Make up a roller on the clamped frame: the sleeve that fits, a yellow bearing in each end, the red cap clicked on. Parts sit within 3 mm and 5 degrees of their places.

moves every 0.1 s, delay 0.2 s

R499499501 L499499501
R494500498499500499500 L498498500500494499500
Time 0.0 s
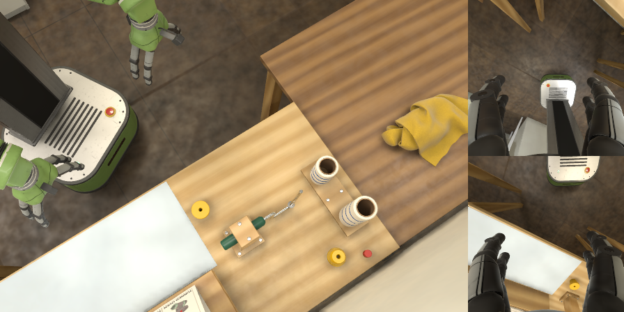C575 R399743295500600500545500589126t518426647i518574647m482574647r482426647e339708335 L452743382500600500455500411126t518574647i518426647m482426647r482574647e390706420

R485501493498500496500 L496497500500485498500
R472502487496500493500 L494494499499472496500
R461502481495500490500 L491492498498459495500
R460502481495500490500 L489490498497450494500
R467502484495500492500 L489489497495447493500
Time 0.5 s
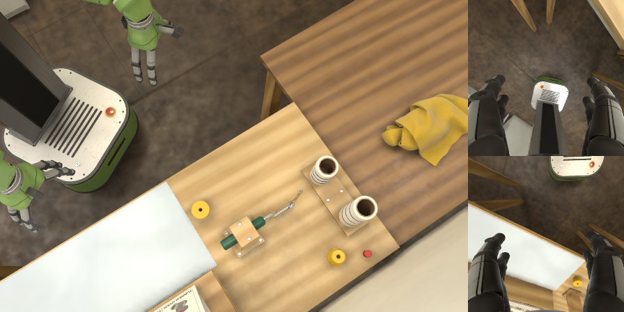C575 R390744290510599495545500589126t518426647i518574647m482574647r482426647e331715338 L451741382505600500492500400126t518574647i518426647m482426647r482574647e388708421

R479502489497500495500 L490490497494446493500
R488501494498500498500 L491491497492445494500
R495500497 L491490498491446494500
L490490498490446494500
L490489498488446494500
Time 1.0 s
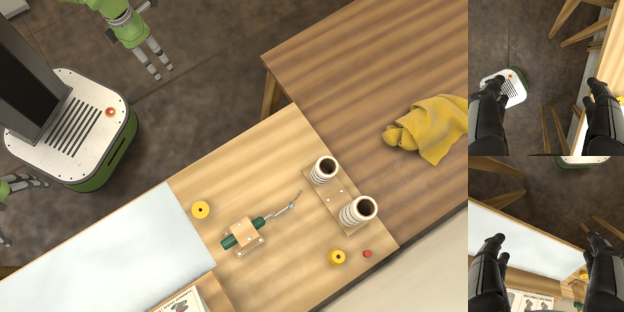C575 R380745284519598491544500590126t518426647i518574647m482574647r482426647e324721341 L446735380518598499577485438126t518574647i518426647m482426647r482574647e382712422

L490490497486446494500
L490490497485447495500
L490490498484447495500
L490490498483448494500
L490490498482448494500
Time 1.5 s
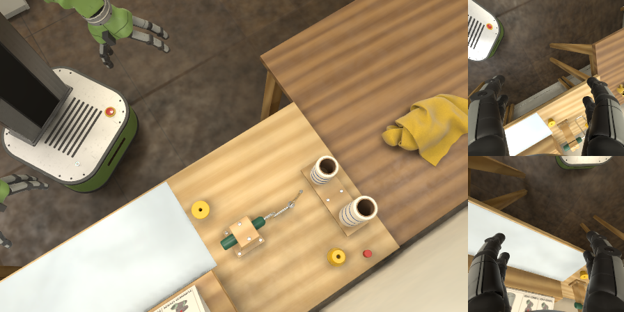C575 R380745284518598491545500589126t518426647i518574647m482574647r482426647e324721341 L441730378531595499590471532126t518574647i518426647m482426647r482574647e377715423

L490490497480449495500
L490490497479450495500
L491491498480457495500
L493493499484466496500
L495496500489478498500
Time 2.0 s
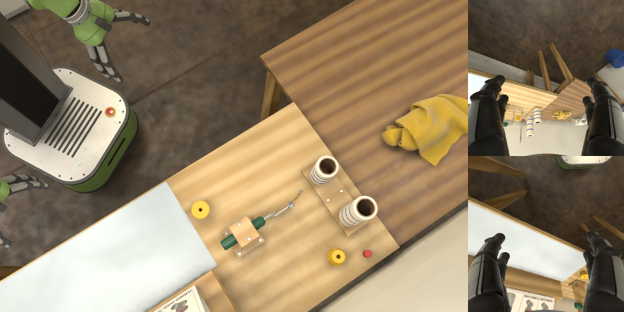C575 R380745284518598491545500589126t518426647i518574647m482574647r482426647e324721341 L437725376543590499526489596126t518574647i518426647m482426647r482574647e373718423

L497497500494487499500
L498499500497494500500
L499499501
hold
hold
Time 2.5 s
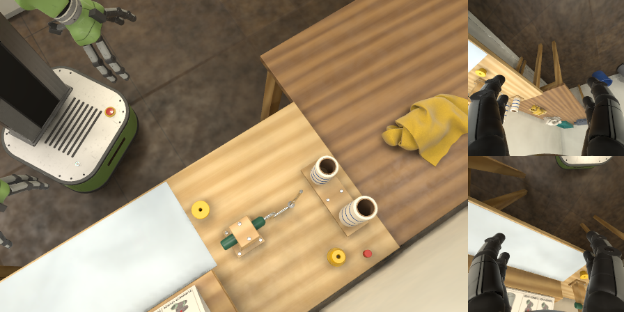C575 R380745284518598491545500589126t518426647i518574647m482574647r482426647e325721341 L436723376545589499503500600126t518574647i518426647m482426647r482574647e372718423

hold
hold
hold
R498499501
L498499501
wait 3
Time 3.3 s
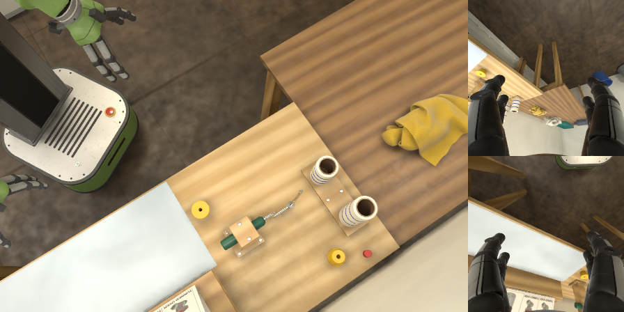C575 R379745284518598491545500589126t518426647i518574647m482574647r482426647e324720341 L435723376545589499503500600126t518574647i518426647m482426647r482574647e372718423

L500500501
B504503497
B510508492
B517514486
B524520481
R504500502 B530525476
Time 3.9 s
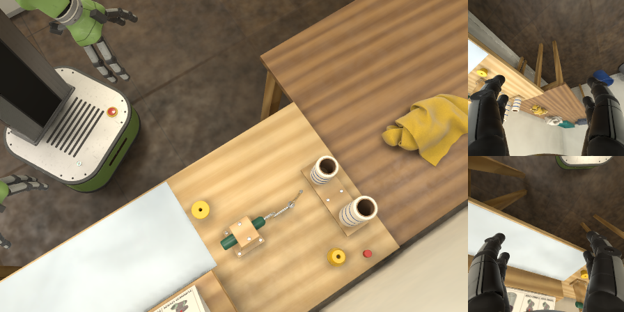C575 R380744283519598490547500589126t518426647i518574647m482574647r482426647e328720342 L438723374545589498505500600126t518574647i518426647m482426647r482574647e377718423

B536530471
R502500501 B542534467
B547537463
L501500500 B550539460
B553542458
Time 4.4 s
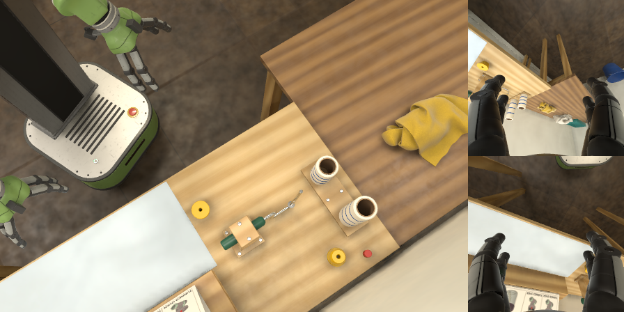C575 R393744283517598488556500583126t518426647i518574647m482574647r482426647e346721347 L460723367544589493516500599126t518574647i518426647m482426647r482574647e404718422

B556544456
B557545455
B558545454
B558545455
B556544456
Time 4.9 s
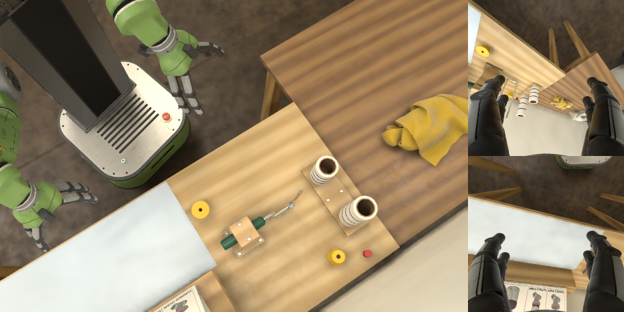C575 R409744279515598486568500573126t518426647i518574647m482574647r482426647e373721349 L490723351543589486531500595126t518574647i518426647m482426647r482574647e442718414

B553542458
B551540459
B547537463
B542534467
B536530471
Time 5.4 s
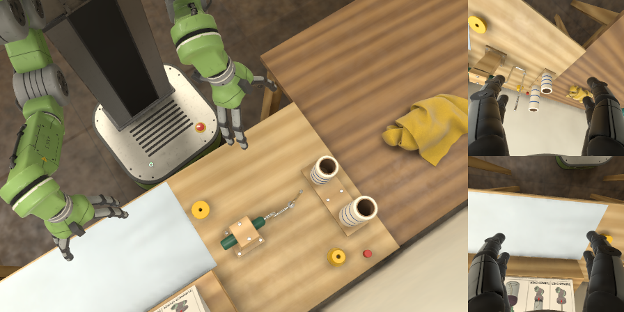C575 R425745273512598484579500562126t518426647i518574647m482574647r482426647e399721348 L515724332540589480545500589126t518574647i518426647m482426647r482574647e477718402

B531525475
B524520480
B518515485
B511509491
hold
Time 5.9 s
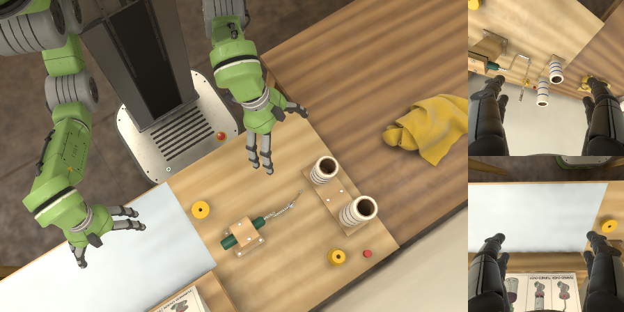C575 R432745268511598483583500555126t518426647i518574647m482574647r482426647e413720346 L527724320538590477553500585126t518574647i518426647m482426647r482574647e495718393

hold
hold
hold
hold
hold
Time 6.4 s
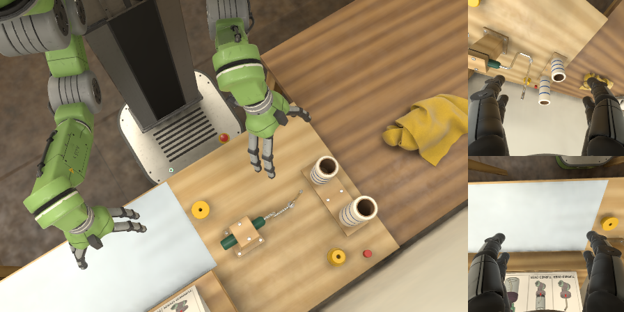C575 R432744268511598483584500555126t518426647i518574647m482574647r482426647e414720345 L527723319538589476553500585126t518574647i518426647m482426647r482574647e497718392

hold
hold
hold
L504501493t500497500i500504500m500504500r500497500
L511504483t500491500i500509500m500509500r500491500e504501483
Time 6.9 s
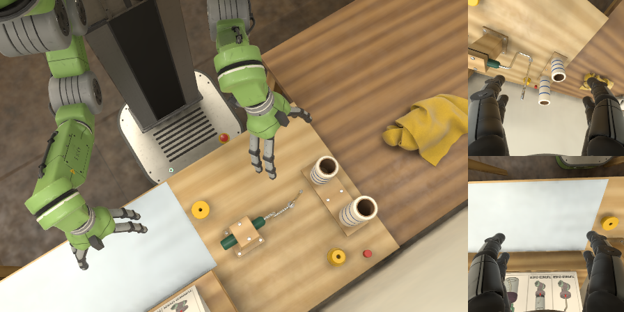C575 R432745268511598483584500555126t518426647i518574647m482574647r482426647e414721345 L528723319538589476553500585126t518574647i518426647m482426647r482574647e497718392

L520509470500498501500t500488500i500512500m500512500r500488500e508497474
L525512461501495503500t500489500i500511500m500511500r500489500e511493466
L528514455501493504500t500492500i500511500m500511500r500489500e515493459
L528515454500492504500t500494500i500511500m500511500r500489500
L527518454500492504500t500495500i500511500m500511500r500489500
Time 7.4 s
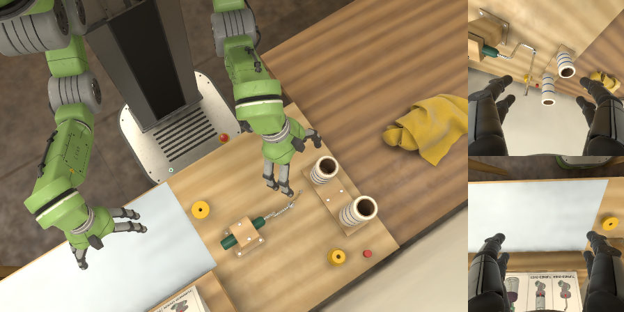C575 R432745268511598482584500555126t518426647i518574647m482574647r482426647e414721345 L538729303536591481548500588103t518560647i518441647m482441647r482560647e502715377

L526520454500491504500t500495500i500511500m500511500r500489500
L524525456500491504500t500493500i500511500m500511500r500489500
L522530458500491504500t500492500i500511500m500511500r500489500
L520535462500491503500t500491500i500510500m500510500r500489500
L519539465500492503500t500491500i500505500m500505500r500495500
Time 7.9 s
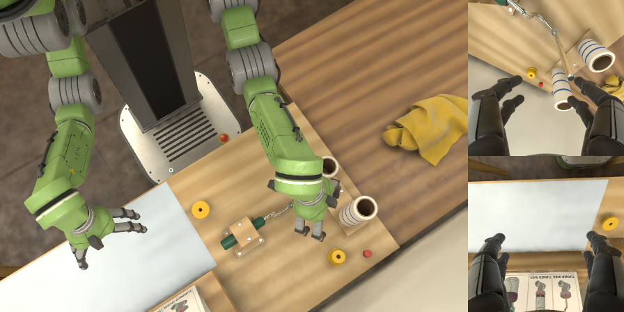C575 R432745268511598483584500555126t518426647i518574647m482574647r482426647e414721345 L551741280531595490533499594077t518550647i518457647m482457647r482543647e511712354

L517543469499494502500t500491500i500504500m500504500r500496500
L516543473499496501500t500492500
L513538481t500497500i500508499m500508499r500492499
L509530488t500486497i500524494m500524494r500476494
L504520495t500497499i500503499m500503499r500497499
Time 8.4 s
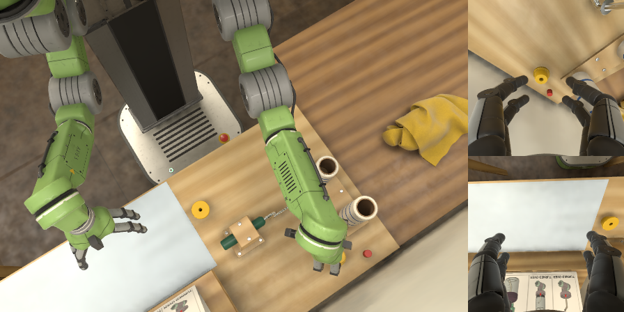C575 R432745268511598483584500555126t518426647i518574647m482574647r482426647e414721345 L561762264529596495523498597057t518538647i518465647m482465647r482535647e518705341

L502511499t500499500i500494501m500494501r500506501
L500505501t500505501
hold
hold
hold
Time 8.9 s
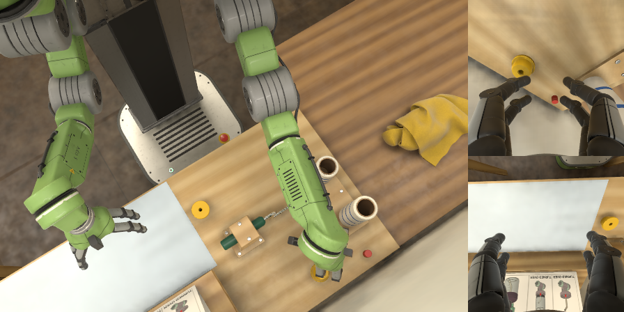C575 R432745268511598483584500555126t518426647i518574647m482574647r482426647e414721345 L562769262529596494523499597053t518535646i518466647m482466647r482534647e519705340

L496499498499503501500t500498500i500502500m500502500r500498500
L491499495499507501500t500497500i500504500m500504500r500495500
L487499493500512500500t500493499i500510498m500510498r500490498
L485500492500516500500t500499500i500502500m500502500r500498500
L484501491499517500500i500499500m500499500r500502500
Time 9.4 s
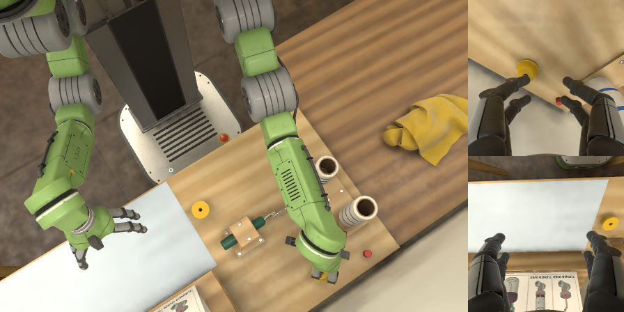C575 R432745268511598483584500555126t518426647i518574647m482574647r482426647e414721345 L559769260527596491533500595047t518532646i518469646m482469646r482531646e517705340

L485504491499516500500i500496501m500496501
L488507494500512500500
L492511497500507500500
L495516498
L497520499
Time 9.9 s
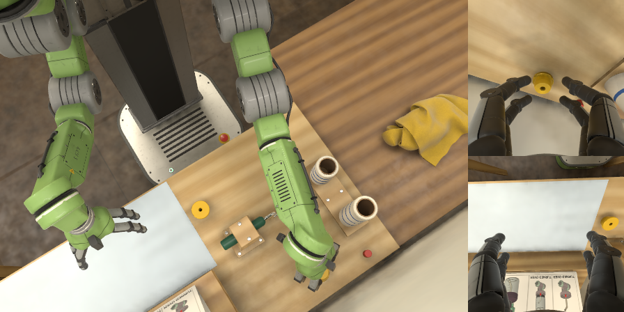C575 R432745268511598483584500555126t518426647i518574647m482574647r482426647e414721345 L552772255524596484554500584049t518533646i518468647m482468647r482532646e515706339

L498517501
L499510502
L500504501
L500501502
hold
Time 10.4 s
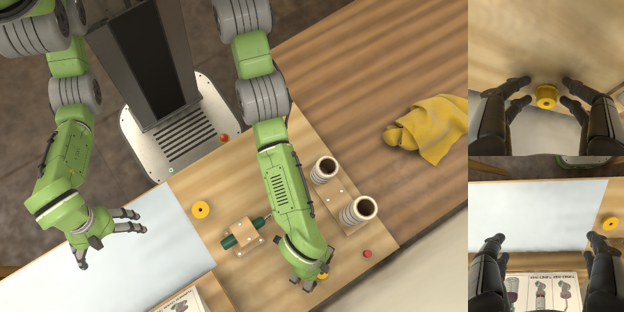C575 R432745268511598483584500555126t518426647i518574647m482574647r482426647e414721345 L551779254524596484554500584048t518533646i518469646m482468647r482532646e515705338

Li500498500
Lm500504500r500496500
Li500498501m500503501r500497501
Lm500503501
Lm500504501r500497501
Lm500505500r500496500
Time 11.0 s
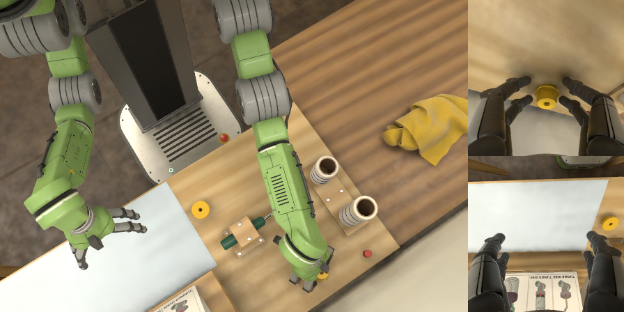C575 R432745268511598483584500555126t518426647i518574647m482574647r482426647e414721345 L551779254524596484554500584048t518533646i518469646m482470647r482530647e515705338

Lm500505499r500495500
Lm500506499r500495499
Lr500495500
Lr500495500
Lm500504500
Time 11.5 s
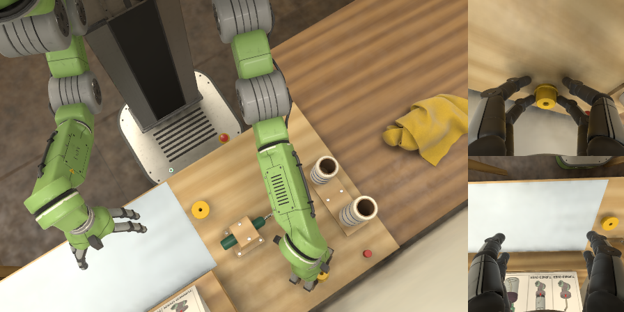C575 R432745268511598483584500555126t518426647i518574647m482574647r482426647e414721345 L551779254524596484554501584048t518533646i518469646m482476647r482526647e515705338

hold
hold
L500492503
L499481505
L498467510
L495457517500501500500
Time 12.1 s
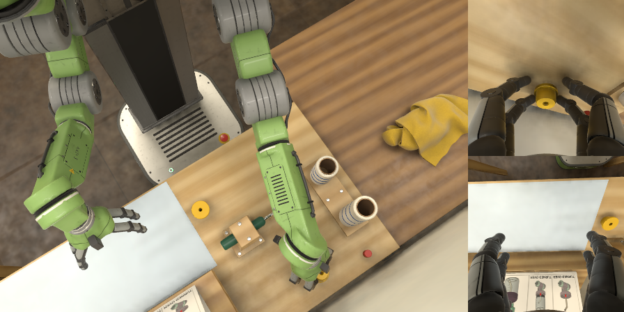C575 R432745268511598483584500555126t518426647i518574647m482574647r482426647e414721345 L551777255524596484554500584049t518533646i518467647m482476648r482525648e515707339

L494452523500506500500
L493452525500512501500
L493456525501516501500
L494460523501518500500
L495464523501519500500
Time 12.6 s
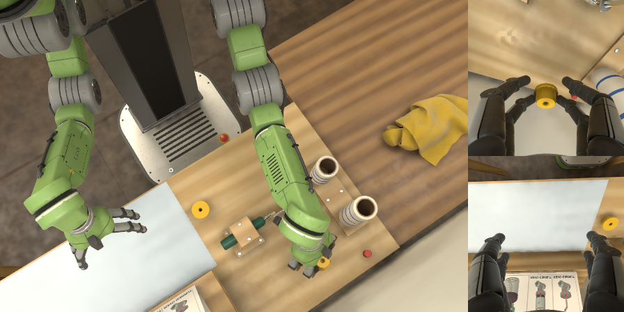C575 R432745268511598483584500555126t518426647i518574647m482574647r482426647e414721345 L548755264522595480564502577050t518533646i518467647m482476648r482525648e513714349

L494465523500519500500
L493466523500519500500
L493466525500518499500
L493466529500518499500
L491466532499518499500
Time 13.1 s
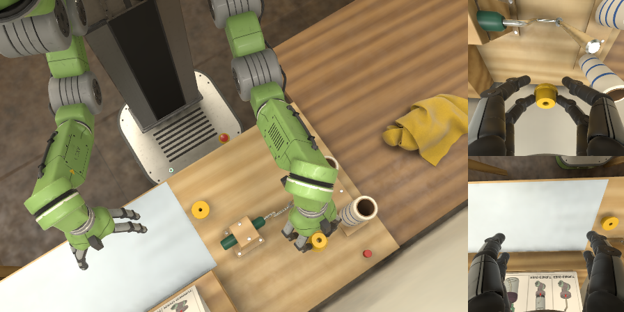C575 R432745268511598483584500555126t518426647i518574647m482574647r482426647e414721345 L544737275515595473586502551050t518533646i518467647m482476648r482525648e513714358

L489467537499515499500
L489470539500510499500
L490477535501506500500
L492486528
Re500501499 L495494518e494488519
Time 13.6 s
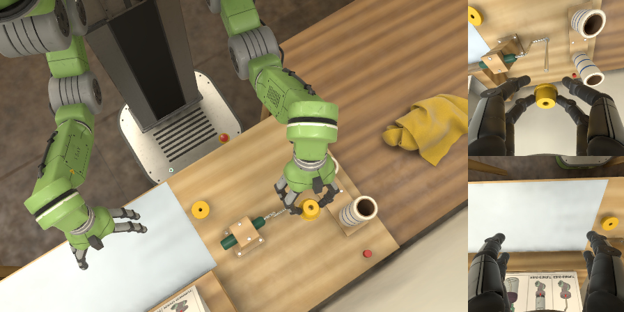C575 R432745268511598483584500555126t518426647i518574647m482574647r482426647e414721345 L538721292510594467596500529050t518533646i518467647m482476648r482525648e510709370

L497499510
L499501505
L500502502
hold
hold
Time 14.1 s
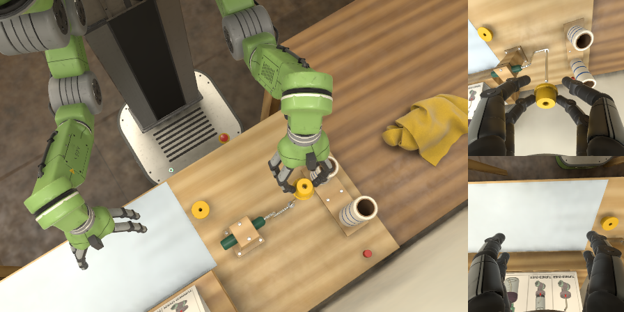C575 R432745268511598483584500555126t518426647i518574647m482574647r482426647e414721345 L536719299509594468596500527050t518533646i518467647m482476648r482525648e508707376

hold
L499507502
L500515502
L500516501
L500513501
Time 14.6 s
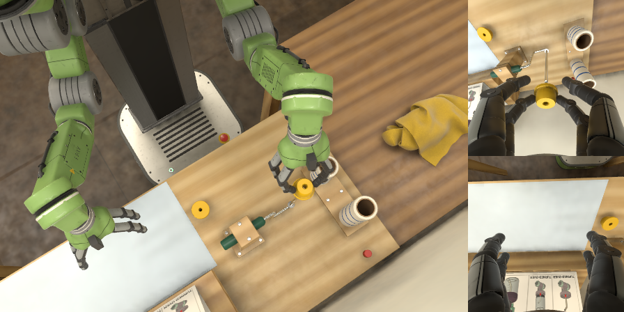C575 R432745268511598483584500555126t518426647i518574647m482574647r482426647e414721345 L536721299509594468596500528050t518533646i518467647m482476648r482525648e508709376

L500510501
L500509501
L500509501
L500513502
L500521502
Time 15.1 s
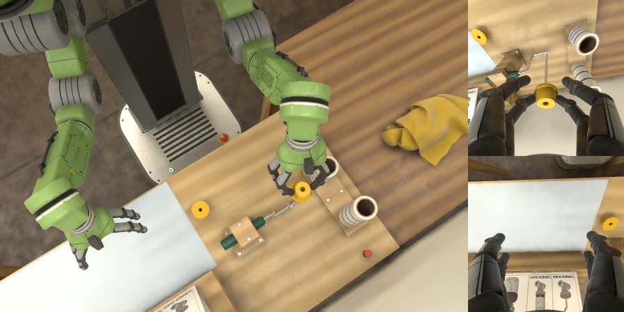C575 R432745268511598483584500555126t518426647i518574647m482574647r482426647e414721345 L536727299509594468596500528050t518533646i518467647m482476648r482525648e508714377

L500530501
L500539501
L499546501499500500500
L499550501
L500550502
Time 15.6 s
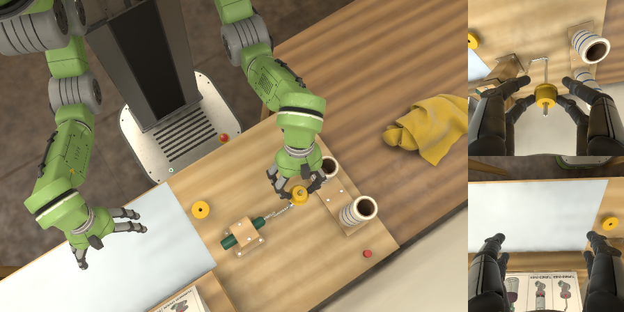C575 R432745268511598483584500555126t518426647i518574647m482574647r482426647e414721345 L536743299509595469596500528050t518533646i518467647m482476648r482525648e506725381

L500545502
L500537502
L499527501
L500518501
L500510501
